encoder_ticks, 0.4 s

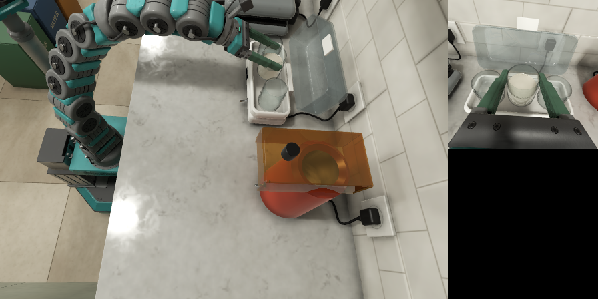R joints 35 -1 -16 12 50 21 172, 656 61 1079, 91 0 -42, 0 -100 0, 59. Torso joints 205. Camera 474 -408 1570, 9 37 -92, 99 1 10
2444,2039,1871,2185,2612,2284,4000,59,205

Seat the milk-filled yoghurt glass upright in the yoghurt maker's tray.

2449,2046,1870,2179,2608,2283,4010,50,205
